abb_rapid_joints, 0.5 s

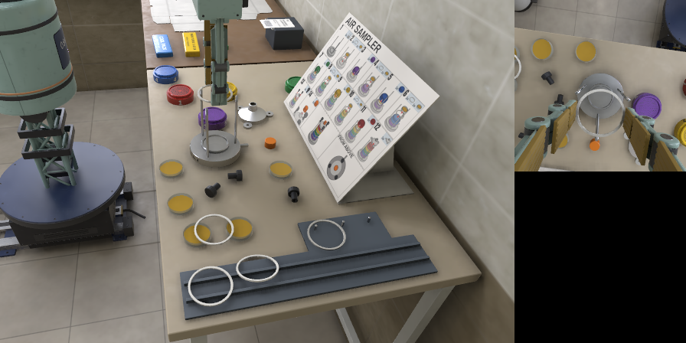R joints 49 39 100 0 41 -49, 550 -589 189, 0 0 -100, 0 100 0, 76. Torso joints 151. Base. Camera 430 -1360 632, 22 72 -66, 97 -23 7
MoveAbsJ [48.5,39.2,100.2,-0.1,40.7,-48.7], vmax, fine, tool0;
g_MoveTo 76.4;
Set_torso [151.4];
Set_base [0.0,0.0,0.0];

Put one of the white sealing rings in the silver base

MoveAbsJ [48.4,45.3,102.1,-0.1,32.5,-48.6], vmax, fine, tool0;
g_MoveTo 73.1;
Set_base [0.0,-0.1,0.0];
